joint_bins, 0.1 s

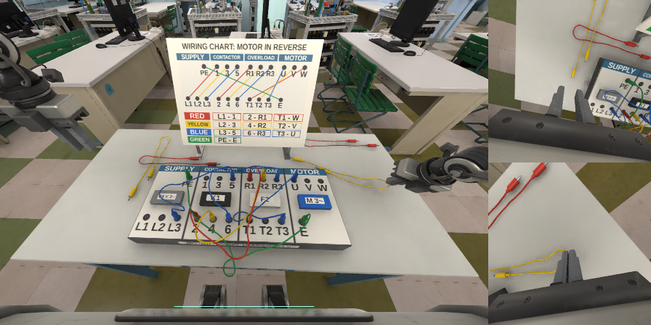R joints 54 88 -81 101 -112 42 -128, 414 -488 47, 40 -8 -91, -44 -89 -12, 1. L joints 65 72 -52 101 -95 106 -155, 410 399 215, -1 0 -100, 0 -100 0, 21. Torso joints 429. Base. Head 0 50. Camera 117 0 497, 64 0 -77, 0 -100 0

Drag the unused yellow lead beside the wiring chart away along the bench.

123 139 125 141 119 122 142 1 128 128 128 128 128 128 128 50 128 128 128 128 128 128
